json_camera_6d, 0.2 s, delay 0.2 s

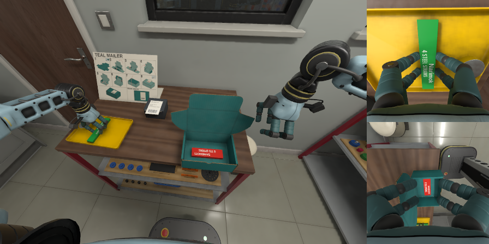R 260 24 426, -11 67 73, -11 73 -68, 34, tips 19 -25 109, 19 25 110, -19 25 109, -19 -25 110. L -427 33 663, 0 66 75, -98 -14 12, 25, tips 19 21 131, 19 -21 131, -19 -21 131, -19 21 131. Base. Head 6 49. Camera 1290, 0 -66 -75
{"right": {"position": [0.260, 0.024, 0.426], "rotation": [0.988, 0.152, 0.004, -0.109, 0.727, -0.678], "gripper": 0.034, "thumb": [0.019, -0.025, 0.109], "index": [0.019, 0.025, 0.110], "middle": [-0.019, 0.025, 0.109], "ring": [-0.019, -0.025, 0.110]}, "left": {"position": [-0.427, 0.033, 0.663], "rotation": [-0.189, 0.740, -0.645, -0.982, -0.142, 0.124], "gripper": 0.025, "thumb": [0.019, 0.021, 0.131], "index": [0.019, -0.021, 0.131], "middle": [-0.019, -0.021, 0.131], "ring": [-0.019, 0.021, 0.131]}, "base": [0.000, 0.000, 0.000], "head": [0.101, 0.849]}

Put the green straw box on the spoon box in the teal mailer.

{"right": {"position": [0.260, 0.024, 0.426], "rotation": [0.988, 0.153, 0.006, -0.109, 0.727, -0.678], "gripper": 0.033, "thumb": [0.019, -0.025, 0.110], "index": [0.019, 0.025, 0.110], "middle": [-0.019, 0.025, 0.110], "ring": [-0.019, -0.025, 0.110]}, "left": {"position": [-0.427, 0.017, 0.644], "rotation": [-0.189, 0.740, -0.646, -0.982, -0.142, 0.124], "gripper": 0.011, "thumb": [0.019, 0.013, 0.128], "index": [0.019, -0.008, 0.126], "middle": [-0.019, -0.009, 0.127], "ring": [-0.019, 0.009, 0.127]}, "base": [0.000, 0.000, 0.000], "head": [0.101, 0.849]}
